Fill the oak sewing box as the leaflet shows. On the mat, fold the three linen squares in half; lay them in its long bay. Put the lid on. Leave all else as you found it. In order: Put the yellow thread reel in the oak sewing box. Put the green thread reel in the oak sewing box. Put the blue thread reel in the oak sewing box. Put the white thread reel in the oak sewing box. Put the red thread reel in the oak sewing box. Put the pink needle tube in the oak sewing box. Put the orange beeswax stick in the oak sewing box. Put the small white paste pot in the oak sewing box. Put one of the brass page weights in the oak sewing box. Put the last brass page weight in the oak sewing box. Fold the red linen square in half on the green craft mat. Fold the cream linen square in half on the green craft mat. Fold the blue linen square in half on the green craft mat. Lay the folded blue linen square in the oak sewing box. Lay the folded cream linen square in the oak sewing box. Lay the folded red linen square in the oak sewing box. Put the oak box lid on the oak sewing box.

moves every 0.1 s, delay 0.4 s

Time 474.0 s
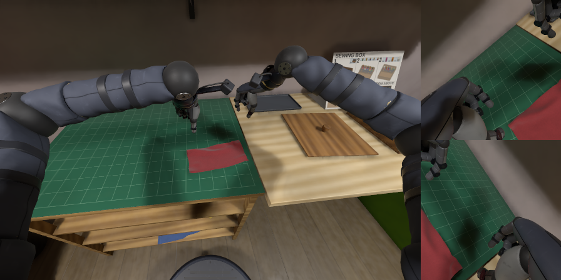C545 R530583370500600499440501580022t515521625i515573626m507543574r490540566l478539560e605551301 L485583352499600499511499401023t515480624i515426625m507456575r490460566l479461560e409545311 E500545

R497525500500503500500e500507500 L497524505500503500500e495511499
R497525501500503500500 L497524506500503500500e495508498
R496524501500503500500 L497524505499503500500
R496525500499503500500 L497524505
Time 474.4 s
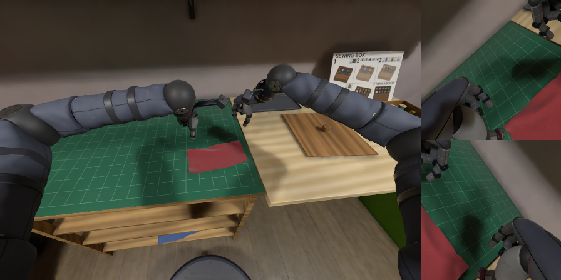C545 R529594370501600499444502583022t515521625i515573626m507543574r490540566l478539560e605555302 L483594354500600499507499400023t515480624i515426625m507456575r490460566l479461560e406551311 E500545

R496524500499503500500 L497524505500502500500
R497524500500503500500 L497524505500503500500
R498519501 L498519503
R500515500 L499515501
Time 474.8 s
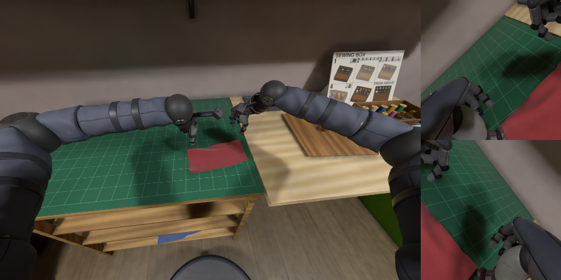C545 R527604371501600498448502585022t515521625i515573626m507543574r490540566l478539560e604559302 L482604357500600498502498400023t515480624i515426625m507456575r490460566l479461560e405555310 E500545

R501513500 L500513500
R501513500 L500513500
R500513500 L500512500
R499512499 L500512499
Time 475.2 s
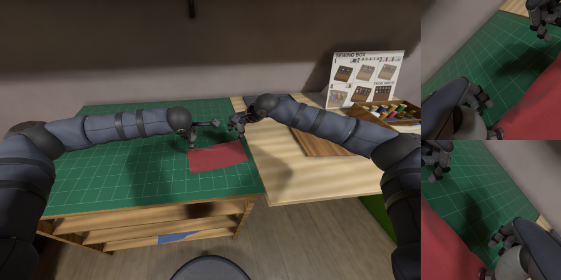C545 R526613371501600498450502587022t515521625i515573626m507543574r490540566l478539560e603564303 L481613358499600497499497400023t515480624i515426625m507456575r490460566l479461560e404561309 E500545

R500509499e498501501 L500509500
R500506500 L500506500
R500504501 L500505500
R500504500 L500505499
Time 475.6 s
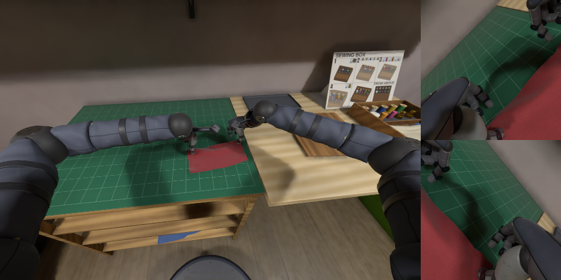C545 R526619371501600498450502587022t515521625i515573626m507543574r490540566l478539560e603566302 L481619358500600497500497400023t515480624i515426625m507456575r490460566l479461560e404564309 E500545

R500503500 L500504500
R500504499 L500503500
hold
R500502500
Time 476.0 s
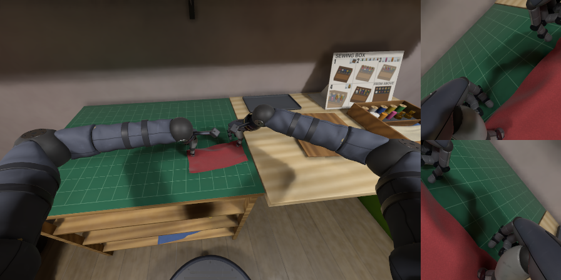C545 R526622371501600498450502587022t515521625i515573626m507543574r490540566l478539560e602568302 L481622358499600498500497400023t515480624i515426625m507456575r490460566l479461560e404566309 E500545

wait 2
R501502499t500501500i499499500 L500503499t500499500
R501502498t500502500i500499500 L500503498500500500500t500495499i500504499m500500499r500500499l500500499
Rt500506499i500494499r500500499l500500499 Lt501489498i501510498m500500497r500500497l500500498
R502502498t501510498i501489498m500500497r500500497l501500497 L500503497t501488498i501513498l501500497
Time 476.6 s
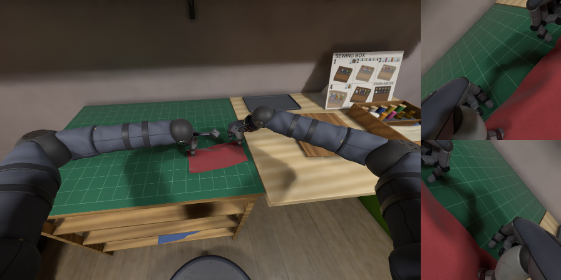C545 R526623371501600498450502587022t515521625i515573626m507543574r490540566l478539560e602568302 L481623359500600498500498400023t515480624i515427625m507456575r490460566l479461560e404566309 E500545

Rt501514497i502484497 L500502497t501485497i502516497m500500497r500500497
R502502497t501510498i502489498m500500497r500500497l501501497 L499501497t501490498m500500497r500500497l501499497
Rt500509498i501491498m500500497r500500497l501501497 L499501497i501506499m500500497r500500497
R501500498m500500497 L500500498t500498500m500500497r500500497l500500498
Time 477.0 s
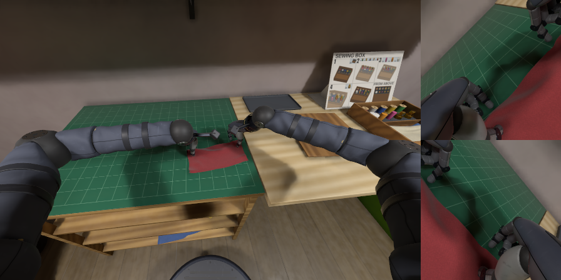C545 R527623370501600499450502587016t515526624i515570625m507543573r490540565l478539559e603568302 L481623358500600499500499400011t516471623i515433624m507456572r490460564l479461558e404567309 E500545

R501500498m500500497r500500497l500500498 L500500498t499501501m500500497r500500497l500500498
R501500498t500501500i500499500m500500497r500501497l500500498 L500500498i499499501m500500497l500500498
R501500498t500500501i500500501m500500497l500500498 L500500497499500500500t499502501m500500497r500499498l500499498
R501499498m500500497r500501498l500501498 L500500497t500501501
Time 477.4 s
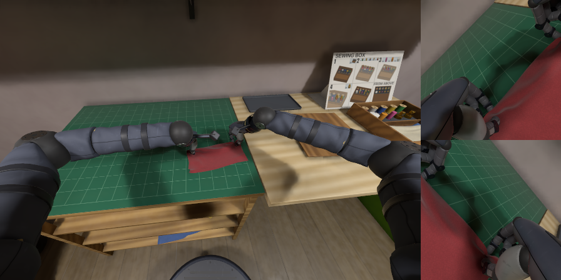C545 R527623369501600498450502587000t516537622i517557623m507543569r490540561l479540555e603569301 L481623357500600498500498400000t516461621i517443622m507456569r490460561l479460555e403567309 E500545

R501500498t500501500i500498500m500501498r500501498 Lm500499498l500499499
R501500498t500501500m500501498l500501499 L500501498t500498500i500502500r499498499
R501500498i500499500m500501499r499501499l500501499 L500501497t500496499i500504499
R501500498r499501499 L500501496l500499499
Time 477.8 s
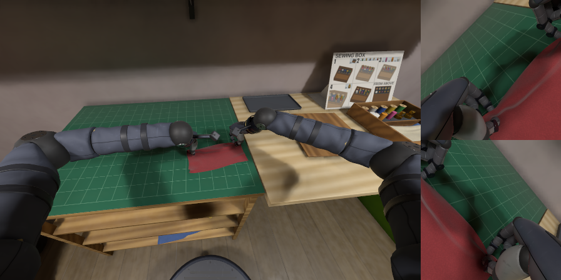C545 R528623368501600498450502587000t516538622i517557623m507543565r490541558l479540552e604569301 L481623356500600497500497400000t515463622i516442623m507456565r490459558l479460552e403567308 E500545

Rt500500501r500501500 Lt500498500r500499499
Rt500499501i500501500m500500501r500500501l500500501 Lt500501500i500501500
Rt500498501m500500503r500500502l501499502 Lt500502501i500500501
Ri499502501m500499504r500499503l501499503 Lt500503501i500499501m500500501r500500501l500501501
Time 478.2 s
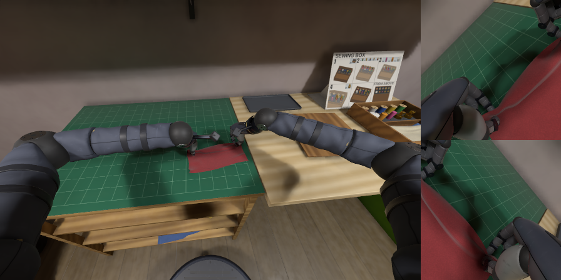C545 R528623368501600498450502587000t516539622i517556624m507544563r490542556l478542551e605568300 L481623355500600497500497400000t516460622i516444623m507455564r490458557l478459552e403567308 E500545

Rt499496501i499502501m500499504r500499503l501499503 Lt500503501m499500502r500501502l501501502
Rm499500504r500499503l500499503 L500501500i500498501m499501503r500501503l501501503
R501501500r500499503 Lt499503501i499497501m500501504r500501503l501501503
Ri500502501m500500503r500500503l500499502 Lt500503501m500500504r500501503l500501503
Rt500498501r500500502 Lm500500504r500501503l500501503
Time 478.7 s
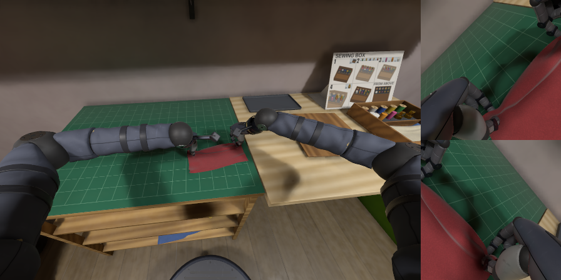C545 R528623368501600498450502587000t516538623i516558624m507544567r490542559l479541554e605568300 L481623355500600497500497400000t516461623i516444624m507455564r490457557l478459551e403567308 E500545

Ri500502501m500500502r500500502l501500502 Li499497501m500500503
Li499496501r500500502
Rm500500502 Lt500502501m500500502r500500502l500500501
Rt500504499i500496499m500500501 Lt500497500i500501500
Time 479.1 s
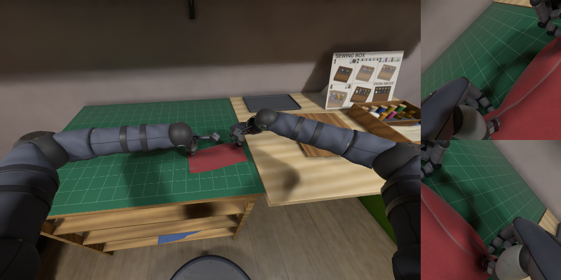C545 R528623368501600498450502587000t515536623i516558624m506544570r490541562l478540556e605568300 L481623355500600497500497400000t515463623i516443624m507456568r490459560l479460555e403567308 E500545

Rt501510497i501490497m500500498r500500498l500500499 Lt501490497i501508498m500500499r500500499l501500499
Rt502517494i503483494m500500497r500500497l500500498 Lt502483494i503515495m500500497r500500497l501499498
Rt502516494i503485494m500500497 Lt502484494i503515494
Rm500500497r500500497l501500498 Lm500500497r500500497l500499498
Ri502485493m500500497r500500497l501501498 Li502514494m500500497r500500497l500500498
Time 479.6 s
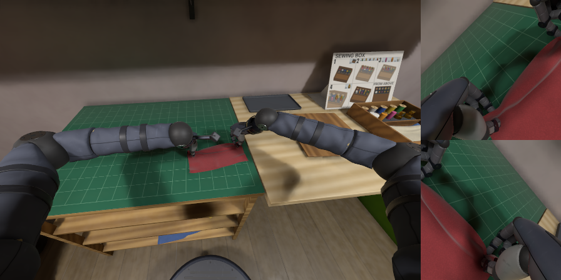C545 R528623368501600498450502587000t515537623i516557625m506544573r490541564l479540558e605568300 L481623355500600497500497400000t515463624i516443624m507457572r490459564l478461557e403567308 E500545

Rm500500497l500501498 Lt501485494m500500497l500500498
Rt501515494m500500497r500501497l500500498 Lm500500497r500499497l500499498
Rm500500497l500500498 Lm500500497l500499498
Rm500500497r500501498l500501498 Lm500499498l500499498
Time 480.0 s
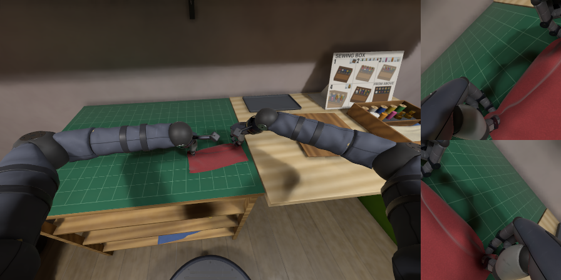C545 R528623368501600498450502587000t516540623i518555624m506544568r490540561l479540555e605568300 L481623355500600497500497400000t516460623i518445624m507456568r490459560l479460555e403567308 E500545

Rm500501498 Lm500499498r500499498
Rr499501499l500501499
Rm500501499r499501499l500501499 Lr499499499
hold
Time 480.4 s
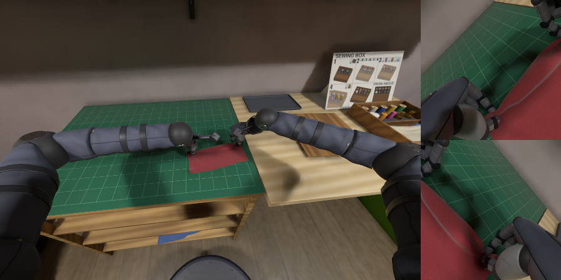C545 R528623368501600498450502587000t516540623i518555624m506544565r490541558l479540553e605568300 L481623355500600497500497400000t516460623i518445624m507456564r490458557l478459552e403567308 E500545

Rr500501499
Lr500499500
R499500500
R499498500 L501498500e500495501
R500495500 L501495500
R500493500 L501493500
R500493500 L500493500
R500493500 L500493500
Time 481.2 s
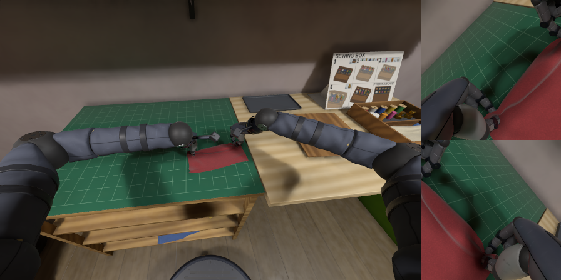C545 R528623368501600498450502587000t516540623i518555624m506545563r490543556l478542551e605568300 L481623355500600497500497400000t516460623i518445624m507455563r490457556l478458551e403567308 E500545

R500493500 L500493500
R500493500 L500493500
R500493500 L499493500
R500493500 L499493500
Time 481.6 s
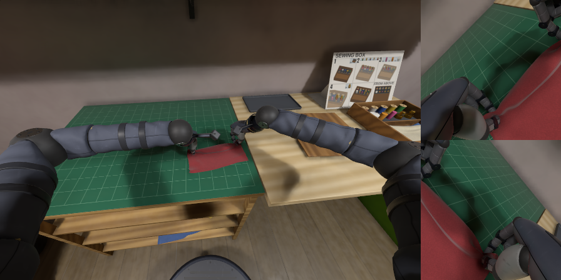C545 R528620367501600498450502587000t516540623i518555624m506545563r490543556l478542551e605567300 L481620355500600497500497400000t517460623i518445624m507455563r490457556l478458551e403564309 E500545

R499494500 L500494500
hold
hold
hold
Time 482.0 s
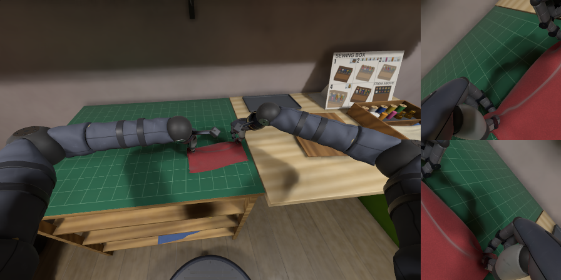C545 R528618368501600498450502587000t516540623i518555624m506545563r490543556l478542551e605566300 L481618355500600497500497400000t517460623i518445624m507455563r490457556l478458551e403563309 E500545

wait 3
L499500500
hold
hold
R500492497 L501493497
R500485494 L501485494
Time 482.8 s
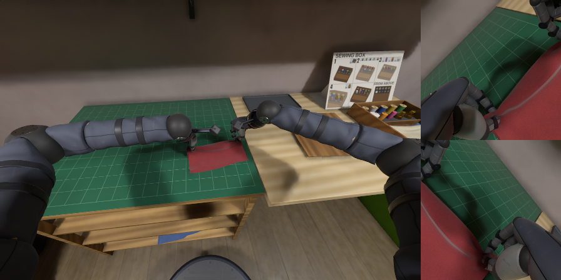C545 R528616368501600498450502587000t516540623i518555624m506545563r490543556l478542551e605566300 L481616355500600497500497400000t517460623i518445624m507455563r490457556l478458551e403563309 E500545

R501481492 L501481492
R501481491e503488499 L500481492
R501481492 L501482492
R501482493499500499500 L501482492
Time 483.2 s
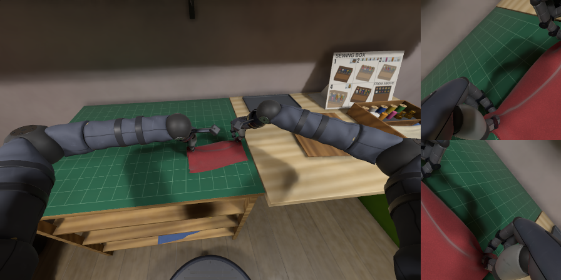C545 R528615367501600498450502587000t516540623i518555624m506545563r490543556l478542551e606565300 L481615354500600497500497400000t517460623i518445624m507455563r490457556l478458551e403562308 E500545

R501483493 L501482492e498487500
R501483493500499500500 L501483491500499500500
R501483492500498500500 L502483490500498500500
R501483493 L503483490
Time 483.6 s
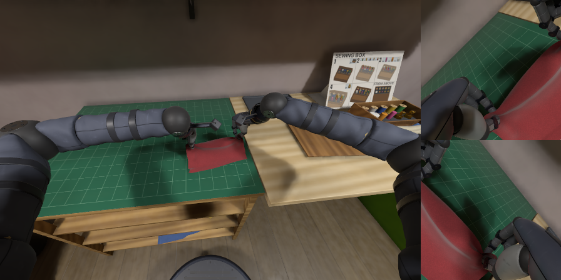C545 R528607364501600498450502587000t516540623i518555624m506545563r490543556l478542551e608561299 L481607351500600497500497400000t517460623i518445624m507455563r490457556l478458551e402559309 E500545

R501483493500498500500 L502483490500499500500
R502483494 L502484491500498500500
R502483497 L503483495
R502483501499499500500 L504483500
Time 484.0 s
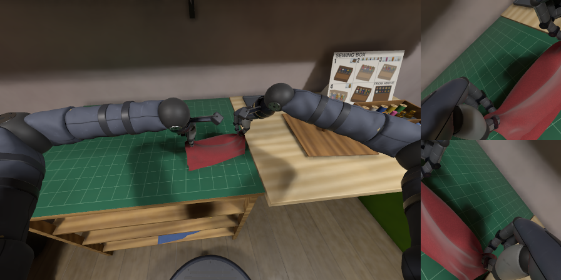C545 R529600361502600498449503586000t516540623i518555624m506545563r490543556l478542551e609558298 L482599347500600498501498400000t517460623i518445624m507455563r490457556l478458551e402554309 E500545

R503483504 L503483503499499500500
R503483504500499500500e500490500 L503483503e503495502
R502483503e499490500 L503483502e506490502
R503483503500499500500e498492500 L504484502500499500500e506487502
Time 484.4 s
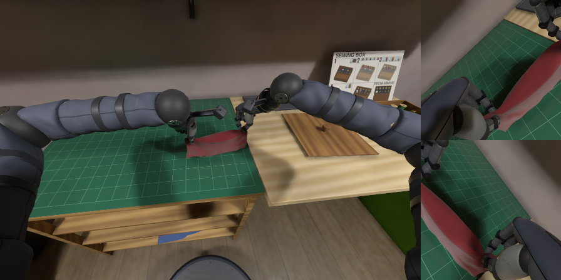C545 R530592358502600498448502585000t516540623i518555624m506545563r490543556l478542551e610555298 L483592344500600498503498400000t516460623i518445624m507455563r490457556l478458551e403550309 E500545

R503487504500498500500e500495500 L504487502500498500500
R503491505 L503491502500498500500
R502493505500498500500 L503492501500498500500
R502493504500498500500 L503493501500498500500
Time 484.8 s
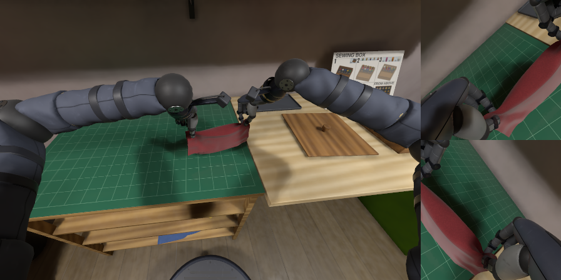C545 R531585360502600498447503585000t516540623i518555624m506545563r490543556l478542551e610551298 L484585345500600497504497400000t516460623i518445624m507455563r490457556l478458551e405547310 E500545

R502492504500498500500 L504493501500498500500
R502492504500498500500 L504493501500498500500
R502493505500498500500 L503493501500498500500
R502493504500498500500 L503493501500498500500
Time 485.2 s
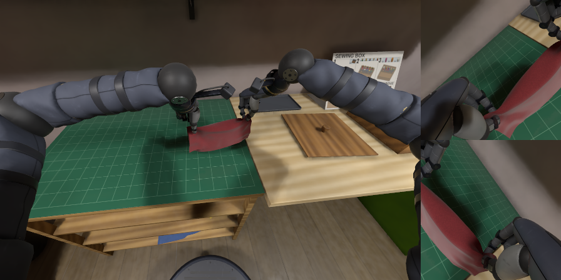C545 R532581362502600498444503583000t516540623i518555624m506545563r490543556l478542551e609550298 L486581346500600497507497400000t516460623i518445624m507455563r490457556l478458551e408544311 E500545

R502493504500498500500 L503492501501498500500
R502493504501498500500 L503493501501498500500
L502496500
R500498501500499500500
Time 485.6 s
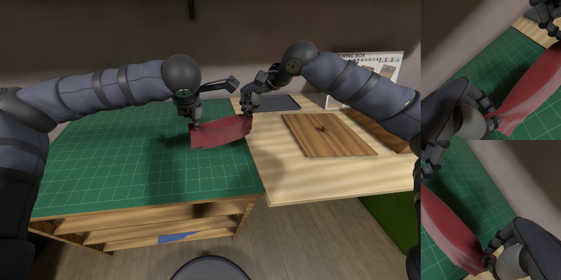C545 R533578364502600498442503581000t516540623i518555624m506545563r490543556l478542551e608549299 L487578346500600497510497401000t516460623i518445624m507455563r490457556l478458551e410542312 E500545

hold
hold
hold
hold
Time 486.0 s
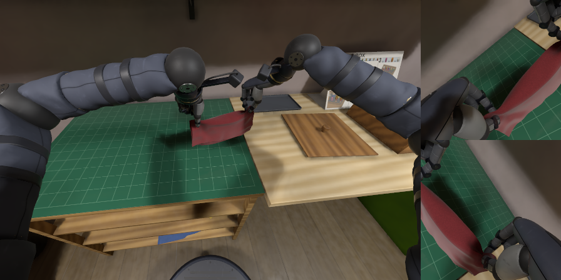C545 R534576365502600498440502580000t516540623i518555624m506545563r490543556l478542551e608549299 L488576346500600498512498401000t516460623i518445624m507455563r490457556l478458551e412541312 E500545

hold
hold
hold
hold
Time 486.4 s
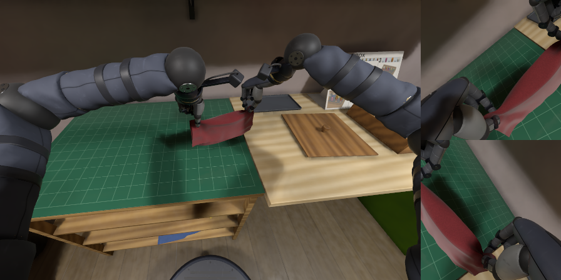C545 R534576365502600498439503579000t516540623i518555624m506545563r490543556l478542551e608548299 L488576346500600498512498401000t516460623i518445624m507455563r490457556l478458551e412541312 E500545

B500500499
B500500495
B500500488
B500500480
R502500499 L502499500 B500500473
B500500466
B500500460
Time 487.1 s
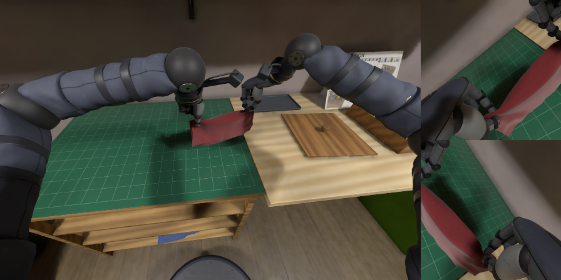C545 R534576365502600498439503580000t516540623i518555624m506545563r490543556l478542551e608548299 L488576346500600498512498401000t516460623i518445624m507455563r490457556l478458551e412541312 E500545

B500500455
B500500450
B500500444
R501500500 L501500499i501515494 B500500439
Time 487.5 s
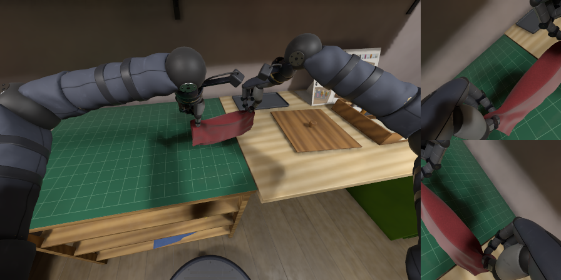C545 R534576365502600498439503580000t516540623i518555624m506545563r490543556l478542551e608548299 L489576346500600498512498401000t516460623i518445624m507455563r490457556l478458551e412541312 E500545

B500500434
B500500430
R501500499500501500500 B500500426
L501500500t501484494 B500500423
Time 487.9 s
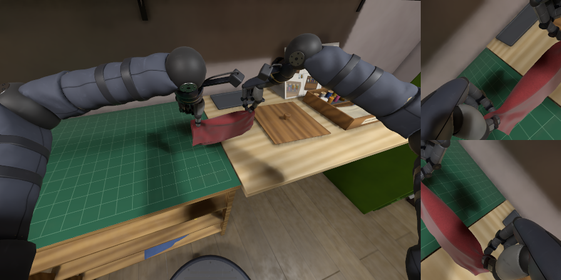C545 R534576365502600498439503580000t516540623i518555624m506545563r490543556l478542551e610549296 L489575346500600498512498401000t517460623i518445624m507455563r490457556l478458551e415541314 E500545

B500500421
B500500418
Li503516493 B500500416
B500500415
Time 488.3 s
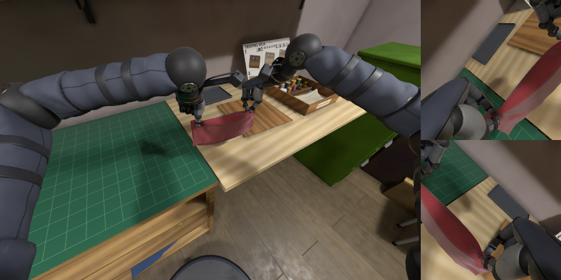C545 R534576365502600498440503580000t516540623i518555624m506545563r490543556l478542551e608549299 L489576346500600498512498401000t516460623i516446624m507455563r490457556l478458551e412541312 E500545

Lt501484493 B500500415
B500500414
B500500414
B500500415
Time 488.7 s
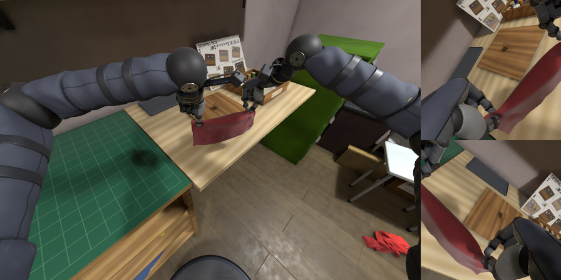C545 R534576365502600498440503580000t516540623i518555624m506545563r490543556l478542551e611549295 L489576346500600498512498401000t516459623i516445624m507455563r490457556l478458551e416541315 E500545

B500500417
B500500419
B500500421
B500500424
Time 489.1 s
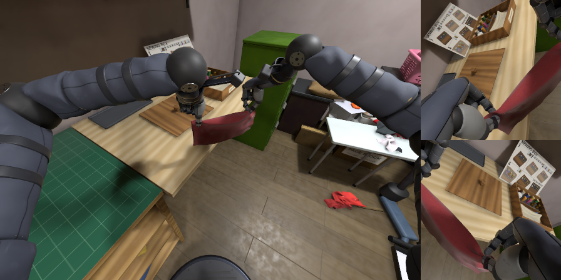C545 R534576365502600498440503580000t516540623i518555624m506545563r490543556l478542551e611549295 L489576346500600498512498401000t516459623i516445624m507455563r490457556l478458551e416541315 E500545

B500500428
B500500432
R499499500 B500500436
B500500441
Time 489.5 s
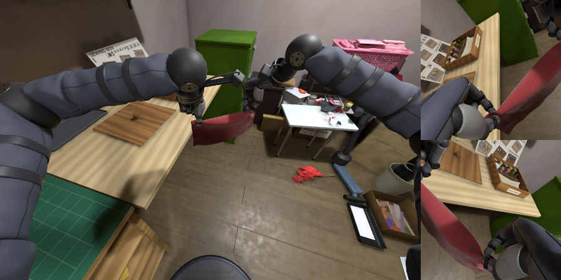C545 R534576365502600498440503580000t516540623i518555624m506545563r490543556l478542551e608549299 L489576346500600498512498401000t516459623i516445624m507455563r490457556l478458551e413541312 E500545

B500500447
L499499500 B500500453
B500500458
R499500500 L498500500 B500500464
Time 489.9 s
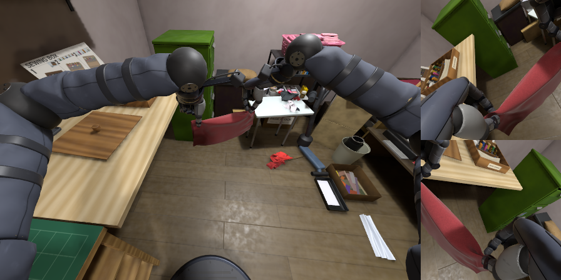C545 R534576365502600498440503580000t516540623i518555624m506545563r490543556l478542551e608549299 L489576346500600498512498401000t517459623i516445624m507455563r490457556l478458551e413541312 E500545

B500500470
R498500500 L499500499 B500500477
B500500484
R498500500500499500500 B500500491
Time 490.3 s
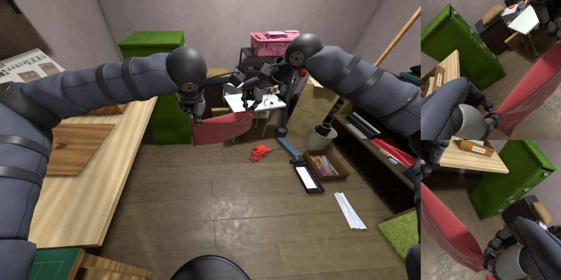C545 R534576365502600498440503580000t516540623i518555624m506545563r490543556l478542551e608549299 L489575347500600498512498401000t517459623i516445624m507455563r490457556l478458551e412541312 E500545

L499500500 B501500496
B505500499
R500500500 B512500500
B520500501
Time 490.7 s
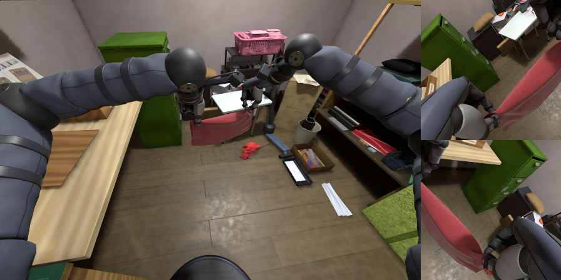C545 R534576365502600498440503580000t516540623i518555624m506545563r490543556l478542551e608549299 L489576346500600498512498401000t517459623i516445624m507455563r490457556l478458551e412541312 E500545

B527500501
L500501502499500500500 B534500501
B541500501
B548500501
